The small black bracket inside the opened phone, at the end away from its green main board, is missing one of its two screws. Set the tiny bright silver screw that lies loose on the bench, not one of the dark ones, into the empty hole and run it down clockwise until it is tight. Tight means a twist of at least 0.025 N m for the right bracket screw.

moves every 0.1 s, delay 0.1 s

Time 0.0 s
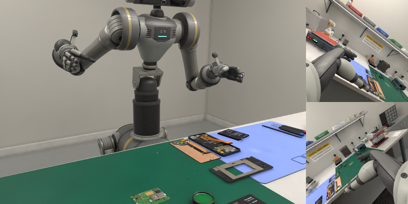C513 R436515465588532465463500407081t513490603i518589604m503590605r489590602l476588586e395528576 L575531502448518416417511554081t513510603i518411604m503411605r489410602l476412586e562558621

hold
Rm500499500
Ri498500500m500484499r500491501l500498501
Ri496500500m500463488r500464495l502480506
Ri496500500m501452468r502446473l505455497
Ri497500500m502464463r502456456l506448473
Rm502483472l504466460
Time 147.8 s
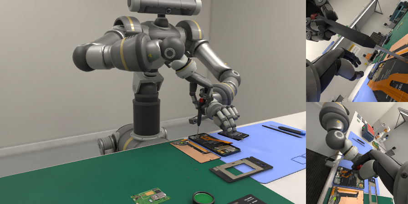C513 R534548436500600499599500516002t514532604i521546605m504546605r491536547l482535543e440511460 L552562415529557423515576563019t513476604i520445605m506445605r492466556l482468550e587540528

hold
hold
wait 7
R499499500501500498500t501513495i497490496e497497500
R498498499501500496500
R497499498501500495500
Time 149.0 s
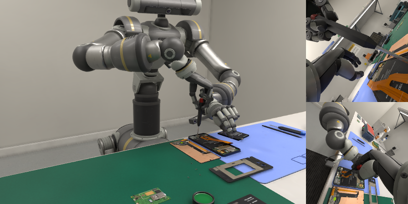C513 R534548436501600500599499516001t514532604i521546605m504546605r491536547l482535543e440510460 L552562415529557423515576563019t513476604i520445605m506445605r492466556l482468550e587540528

R497501499502500496500
hold
R499501500
R500501501500499499500
hold
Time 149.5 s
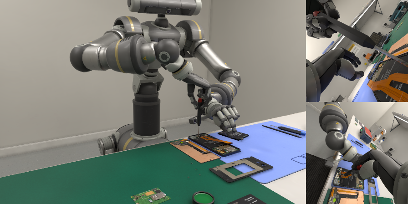C513 R533548435507600502598493516002t514532604i521546605m504546605r491536547l482535543e437511461 L552562415529557423515576563019t513476604i520445605m506445605r492466556l482468550e587540528

R500500500500500500500t500513495
hold
hold
Rt501511496i497491497m500494497
Rt500509497i497493497m500495497
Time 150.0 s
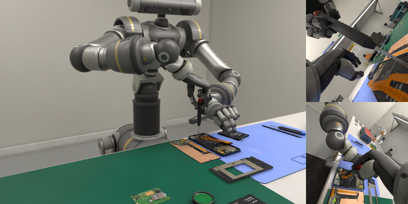C513 R533548435507600502598492517002t513532604i521546605m504546605r491536547l482535543e437511461 L552562415529557423515576563019t513476604i520445605m506445605r492466556l482468550e587540528

hold
Ri498492497
Rm501496498
hold
hold
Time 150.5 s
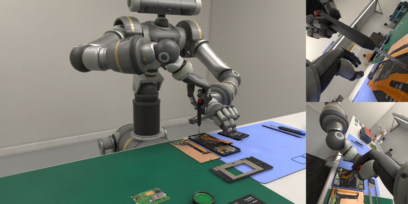C513 R533548435507600502598492517003t513531604i520546606m505546605r491536547l482535543e437511461 L552562415529557423515576563019t513476604i520445605m506445605r492466556l482468550e587540528

R499500500
hold
hold
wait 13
Rt502510497i498493497m499494497
hold
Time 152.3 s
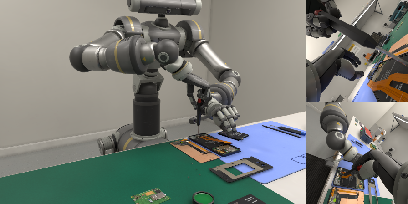C513 R533548435507600502598492517003t513531604i520546606m505547605r491536547l482535543e437511461 L552562415529557423515576563019t513476604i520445605m506445605r492466556l482468550e587540528

hold
hold
hold
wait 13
R499500499
R498500499
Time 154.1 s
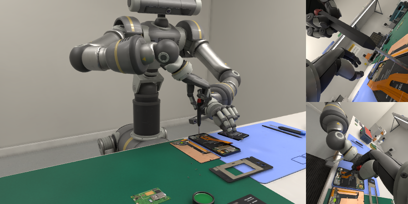C513 R532548435507600502598492517003t513531604i520546605m504546605r491536547l482535543e437511461 L552562415529557423515576563019t513476604i520445605m506445605r492466556l482468550e587540528

hold
R499501500
hold
R500502500t500510497m500495498
hold
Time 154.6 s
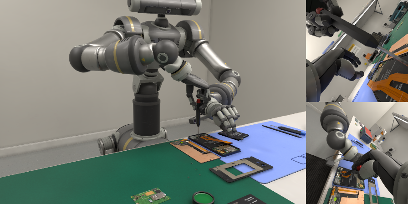C513 R532548435507600502598492517003t513531604i520546605m504546605r491536547l482535543e437512462 L552562415529557423515576563019t513476604i520445605m506445605r492466556l482468550e587540528

hold
Rt501512495i498492497m500495497
Rt502514495m500494497
Rt502515494
Ri498491497m500493497
hold
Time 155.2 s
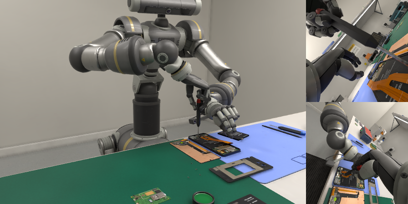C513 R532548435507600502598492517002t513532604i521546605m504546605r491536547l482535543e437512462 L552562415529557424515576563019t513476604i520445605m506445605r492466556l482468550e587540528

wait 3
R500502500
hold
R500503500500501500500
R500503500500508500500
R499503500500515501500
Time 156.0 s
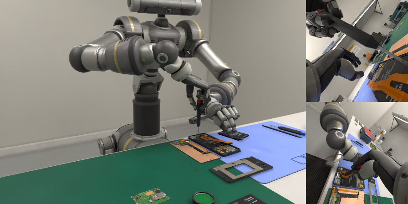C513 R532548435508600501599492515001t513532604i521545606m504546605r491536547l482535543e436512462 L552562415529557423515576563019t513476604i520445605m506445605r492466556l482468550e587540528

R499503501500518501500
R500503501501519500500
R500503500501519500500
R500503500500518500500
R500503501500511500500
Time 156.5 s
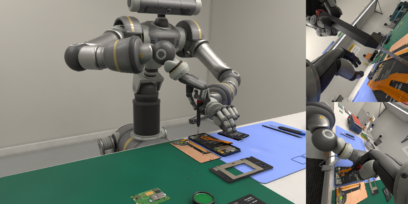C513 R532548435507600500599493485001t512532604i521545606m504546605r491536547l482535543e432511463 L552562415529557423515576563019t513476604i520445605m506445605r492466556l482468550e587540528

R499503500500504500500t503513495i497491496m500492496
hold
R500502500
hold
hold
hold
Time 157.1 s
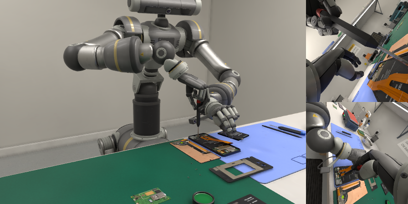C513 R532548435508600498597492476001t512532604i521544605m504546605r491536547l482535543e431511463 L552562415529557423515576563019t513476604i520445605m506445605r492466556l482468550e587540528

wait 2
R500503501501508500500
R501503501501516500500
R501503501500519500500e500499500
R501503501500519500500
R500503501500519500500
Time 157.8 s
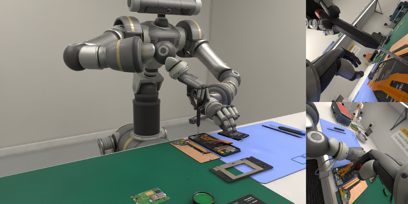C513 R532548436507600497589492456001t512532604i521545605m504546605r491536547l482535543e431511463 L552562415530557423515576563019t513476604i520445605m506445605r492466556l482468550e587540528

R501503501500519500500
R501503500500519500500
R500502500501519500500
R500502501501519500500
R501502501500520500500t504513495i496491496
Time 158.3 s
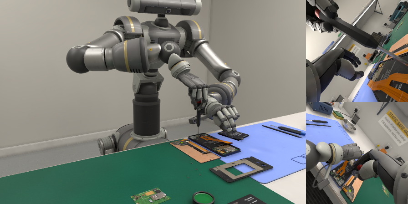C513 R532548436506600495569492428001t512532604i521544605m504546605r491536547l482535543e434513463 L552562415529557423515576563019t513476604i520445605m506445605r492466556l482468550e587540528

R501502500500520500500e513503497
R501503500500518500500
R500502500500511500500
Rt501514495i499491497m501494497
hold
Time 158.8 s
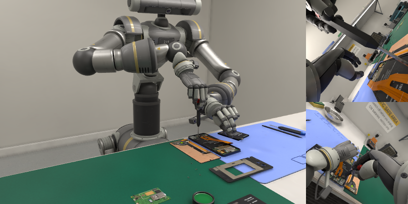C513 R532548436505600493546491412001t513532604i519546606m504546605r491536547l482535543e439514462 L552562415529557423515576563019t513476604i520445605m506445605r492466556l482468550e587540528

hold
hold
hold
hold
hold
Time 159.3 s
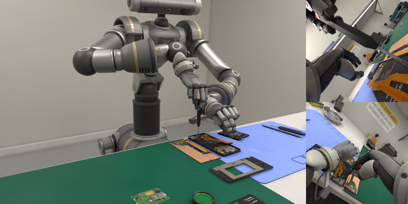C513 R532548436505600493546491412001t513532604i521546606m505547605r491536547l482535543e439514462 L552562415529557423515576563019t513476604i520445605m506445605r492466556l482468550e587540528

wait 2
R500503501501508500500
R501503501501516500500
R502503501500519500500
R501503501500519500500
R500503501501519500500
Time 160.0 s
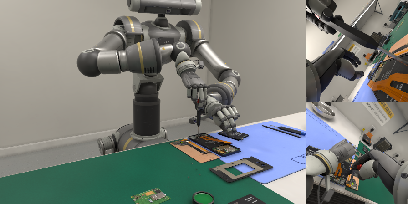C513 R533548436504600492530491405001t512532604i521545606m505547605r491536547l482535543e444516461 L552562415530557423515576563019t513476604i520445605m506445605r492466556l482468550e587540528

R501503501501518500500e518503497
R501503500500511500500t503514495i497493497m500492496
hold
hold
hold
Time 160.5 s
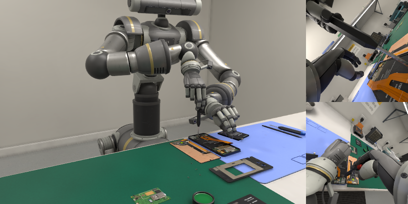C513 R533548436503600491507491401001t512533604i521546606m505548605r491536547l482535543e450517460 L552562415530557423515576563019t513476604i520445605m506445605r492466556l482468550e587540528

R501503501501507500500
R501503501501514500500
R501503501501517500500
R501503500500517500500
R501503500500516500500
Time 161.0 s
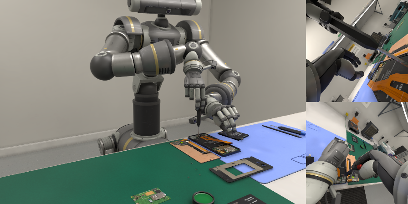C513 R533548436501600492490492401002t512533604i521546606m506548605r491536547l482535543e455519460 L552562415529557423515576563019t513476604i520445605m506445605r492466556l482468550e587540528

R501503500501515500500t504514495e515498499
R500503501501510500500
hold
hold
hold
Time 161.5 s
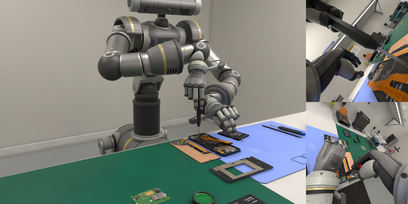C513 R533548437500600492470492405002t513533604i521546606m506548605r491536547l482535543e461519459 L552562415529557423515576563019t513476604i520445605m506445605r492466556l482468550e587540528

R501502500e501496499
R501501500500499500500e499492497
R500501499500495500500e494489497
R499501500500490500500e489491498
R499501500500492500500
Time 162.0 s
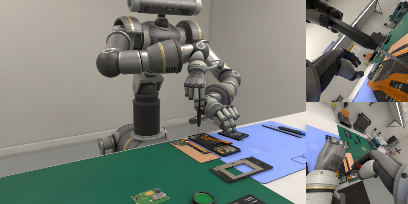C513 R533548436500600491475492403002t514533604i521547606m506548605r491536547l482535543e460516458 L552562415530557423515576563019t513476604i520445605m506445605r492466556l482468550e587540528

Rt500509497i497493497m499494498
Rm499495498
Rt499510496i497492497
R500501500t500512495i498491496m500495497
R500499500t500509496i498492497m500496498
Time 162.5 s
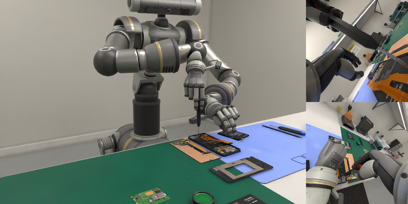C513 R533548436500600491480492402002t514533604i520548606m504547605r491536547l482535543e458514458 L552562415530557423515576563019t513476604i520445605m506445605r492466556l482468550e587540528

R500497500501499500500t500508497
R500497500500492500500t500507498i498494498
R499499499500485500500t500507498m501497498
R499500499500482500500t500507498
R499500499500482500500
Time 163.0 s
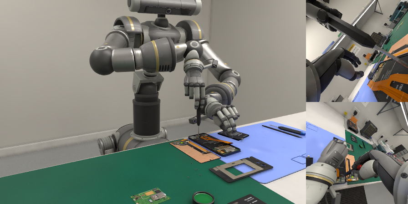C513 R532547436501600492495492400002t513532604i520547606m505547605r491536547l482535543e455514458 L552562415529557423515576563019t513476604i520445605m506445605r492466556l482468550e587540528

R500500499500482500500
R500500499500482500500e482494501
R499501499500482500500
R499500499500481500500
R500500499500481500500
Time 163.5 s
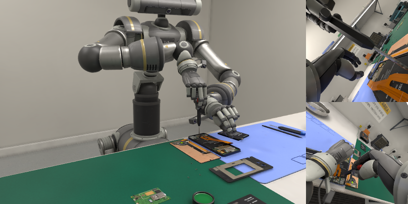C513 R532548436503600493525492404003t513532604i520547606m505547605r491536547l482535543e445511459 L552562415529557423515576563019t513476604i520445605m506445605r492466556l482468550e587540528

R500500499500482500500
R500500499500482500500
R499500499500482500500
R499500499500482500500e487493503
R500500499500482500500
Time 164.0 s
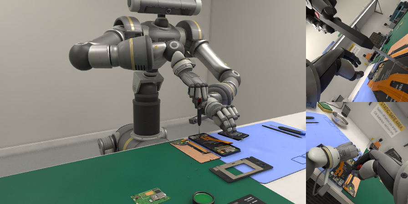C513 R532547435506600494559492420003t513532604i520547606m505547605r491536547l482535543e437510461 L552562415529557423515576563019t513476604i520445605m506445605r492466556l482468550e587540528

R500500499500482500500
R500501499500482500500
R500501499500482500500
R500500499500483500500
R500500500500489500500
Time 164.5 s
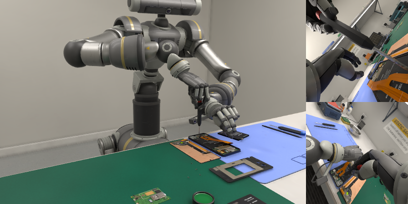C513 R532548435507600496583492444003t513532604i520547606m505547605r491536547l482535543e432507462 L552562415529557423515576563019t513476604i520445605m506445605r492466556l482468550e587540528

R500500500
hold
hold
R499501500500495500500
R498501500500490500500
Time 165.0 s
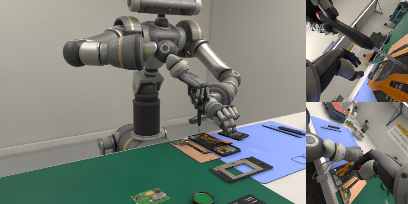C513 R532548435507600497586492450003t513532604i520547606m505547605r491536547l482535543e431507462 L552562415529557423515576563019t513476604i520445605m506445605r492466556l482468550e587540528

R498502500500490500500
R499501500500491500500
hold
R500500500500498500500
hold
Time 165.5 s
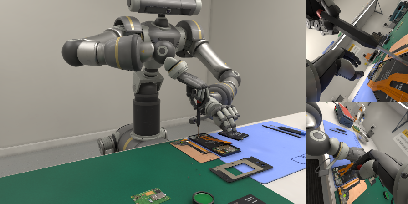C513 R532548435508600498593492464003t513532604i520547606m505547605r491536547l482535543e430507463 L552562415529557423515576563019t513476604i520445605m506445605r492466556l482468550e587540528

hold
R500500499
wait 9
R500501500
Rt501507498m500496499
hold
hold
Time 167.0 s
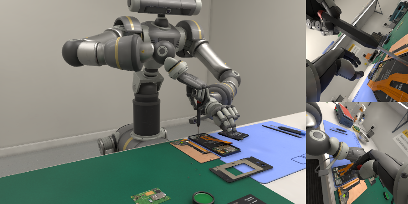C513 R532548435508600498593492464003t513532604i520547606m505547605r491536547l482535543e431507463 L552562415529557423515576563019t513476604i520445605m506445605r492466556l482468550e587540528

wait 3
R500501500
hold
hold
Rt501511496i498493498m500495498
R500502500t501513495i498492497m500494497
Rt502514494i498491497
Rt502515494m500493496
R500502500
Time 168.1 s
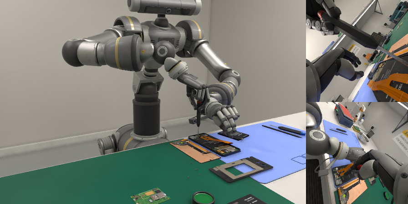C513 R532548435508600498593492464002t514533604i521547606m505547605r491536547l482535543e431507463 L552562415529557423515576563019t513476604i520445605m506445605r492466556l482468550e587540528

Rt501514494i497490496
R500502500
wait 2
R500502501500508500500e500497499
R500502501500516500500
R500502501501519501500
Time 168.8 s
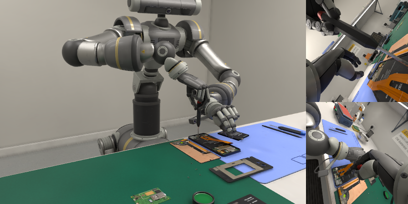C513 R532548435508600497591492460002t514533604i521547606m505547605r491536547l482535543e431506463 L552562415529557423515576563019t513476604i520445605m506445605r492466556l482468550e587540528

R500502501501519500500
R500502501500519500500
R500501501500519500500t501511496i498492497m499494497
R500500501500519500500t501513495i498491497m499493497
R500500501500517500500
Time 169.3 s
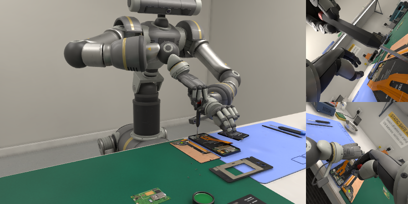C513 R532549435506600495572492431002t514533603i521547606m505547605r491536547l482535543e433508462 L552562415529557423515576563019t513476604i520445605m506445605r492466556l482468550e588540528

R500500501500511500500
Rt501511496i497492497m500494497
hold
hold
hold
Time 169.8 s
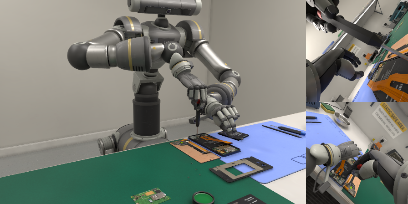C513 R532549436506600494559492420001t514533604i521547606m504547605r491536547l482535543e435510461 L552562415530557423515576563019t513476604i520445605m506445605r492466556l482468550e588540528

R500499500t501510496i498493497m501495498
R501497500500499500500t501509497m501496499
R501497499500492500500t500508497
R501499499500485500500t500506498i498495498m500497498
R501500499500481500500e492493502
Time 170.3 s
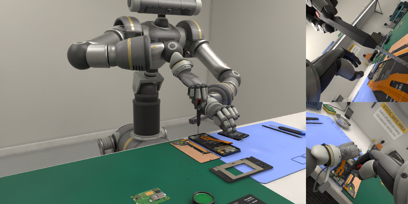C513 R532548436506600495563492423002t514533604i521547606m505547606r491536547l482535543e435509461 L552562415529557423515576563019t513476604i520445605m506445605r492466556l482468550e588540528

R502500499499481500500t500506498
R501500500500483500500
R500501500500486500500m500497499r500500501l501499501
R500500499500489500500
R501500500500491500500
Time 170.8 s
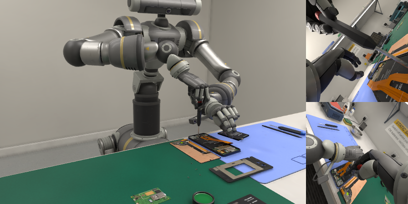C513 R532548435507600496584492447003t514532604i521548606m505547605r491536547l482535543e432507462 L552562415529557424515576563019t513476604i520445605m506445605r492466556l482468550e587540528

R501499500500494500500
R500500500
hold
hold
hold
R499500499500504500500
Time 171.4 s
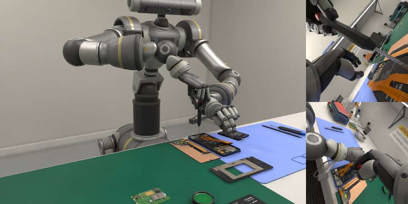C513 R533548435507600497589492455003t514532604i521548606m505547605r491536548l482534544e431506462 L552562415529557423515576563019t513476604i520445605m506445605r492466556l482468550e587540528

R499500498500507500500
R499500498
R499501499
hold
hold
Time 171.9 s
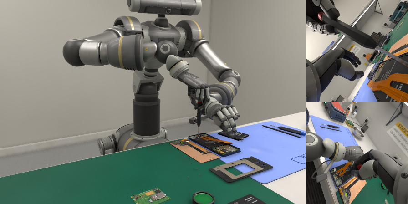C513 R532548435507600496586492449003t514532604i521548606m505547605r491536548l482534544e431507462 L552562415529557423515576563019t513476604i520445605m506445605r492466556l482468550e587540528

hold
hold
hold
R501500500
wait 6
R500500501
hold
hold
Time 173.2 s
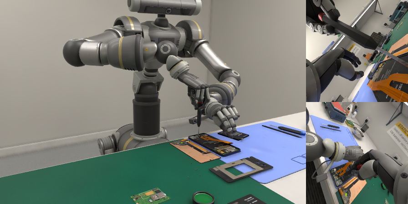C513 R532548435507600497586492449003t514532604i521548606m505547605r491536548l482534544e431507462 L552562415529557423515576563019t513476604i520445605m506445605r492466556l482468550e587540528

hold
hold
hold
hold
Rt500505499i499495499
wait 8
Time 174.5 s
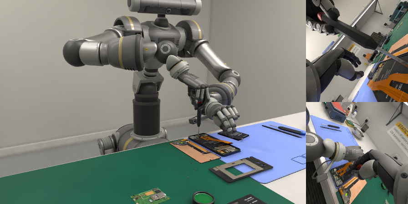C513 R532548435507600497586492449003t514532604i521547606m505547605r491536548l482534544e431507462 L552562415529557423515576563019t513476604i520445605m506445605r492466556l482468550e587540528

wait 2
R500500499500496500500
R500500499500493500500
R499501499500501500500
R499501500500509500500
R500500500500502500500e500497499
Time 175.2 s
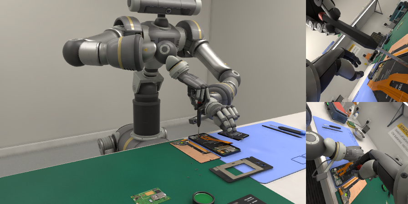C513 R532548435507600497586492450003t514532604i521547606m505547605r491536548l482534544e431507463 L552562415529557423515576563019t513476604i520445605m506445605r492466556l482468550e587540528

R500501500500491500500e499495499
R500500499500494500500
R500500500500502500500
R500500500500504500500
hold
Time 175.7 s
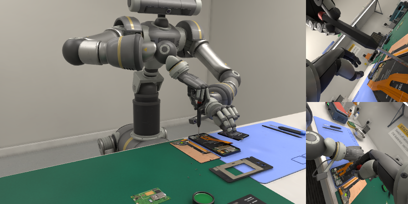C513 R532548435507600497587492452003t514532604i521547606m505547605r491536548l482534544e431506462 L552562415529557423515576563019t513476604i520445605m506445605r492466556l482468550e588541528

hold
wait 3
R500499501
R500499502
R499499503
hold
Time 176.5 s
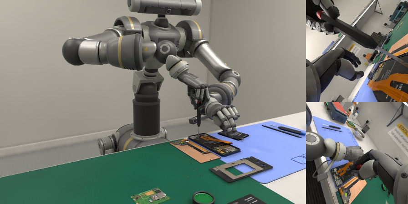C513 R532548435507600497587492451003t514532604i521547606m505547605r491536548l482534544e431506462 L552562415529557423515576563019t513476604i520445605m506445605r492466556l482468550e588540528

R500500501
hold
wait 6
R500501500500501500500
R500501500500502500500t501506497i498495498
hold
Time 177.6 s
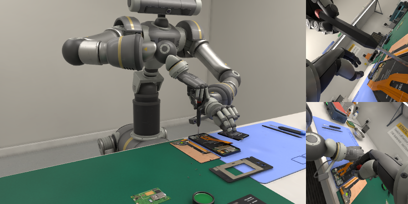C513 R532548435507600497586492450003t514532604i521547606m505547605r491536548l482534544e431506462 L552562415529557423515576563019t513476604i520445605m506445605r492466556l482468550e588540528

hold
hold
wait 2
R501500499t500506499
R502500498t500505499m500498499
R502500498i498496499r500499501l500500501
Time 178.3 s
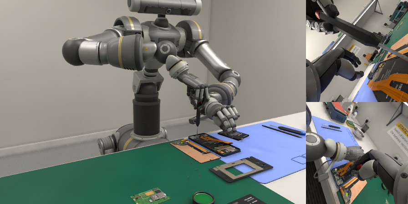C513 R532548435507600497586492450003t514532604i521547606m505547605r491536548l482534544e431506462 L552562415529557423515576563019t513476604i520445605m506445605r492466556l482468550e588540528

hold
hold
hold
R500500500500497500500
R500500499500496500500
